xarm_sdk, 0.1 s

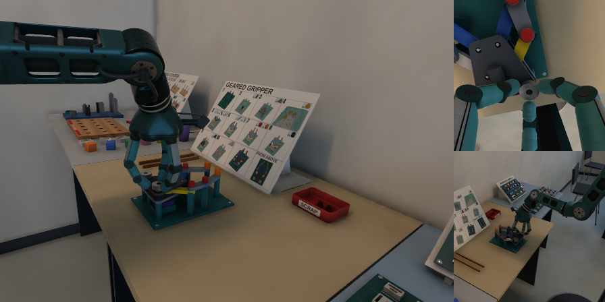R 489 25 89, -1 0 -100, -64 -77 1, 27, tips 0 -23 151, 19 11 152, -18 11 152. Base. Camera 333 -452 318, 53 79 -31, 84 -53 7
arm.set_servo_cartesian([489.1, 24.8, 89.2, 179.5, 0.2, -40.0])
arm.set_gripper_position(156)
arm.move_thumb(0.0, -22.6, 151.3)
arm.move_index(18.9, 10.9, 152.0)
arm.move_middle(-18.4, 10.6, 151.5)
base.move(0.0, 0.0, 0.0)

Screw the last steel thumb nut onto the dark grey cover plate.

arm.set_servo_cartesian([490.2, 24.1, 88.9, 179.9, 0.5, -13.0])
arm.set_gripper_position(157)
arm.move_thumb(0.0, -21.7, 151.1)
arm.move_index(18.3, 11.0, 151.6)
arm.move_middle(-18.4, 11.0, 151.5)
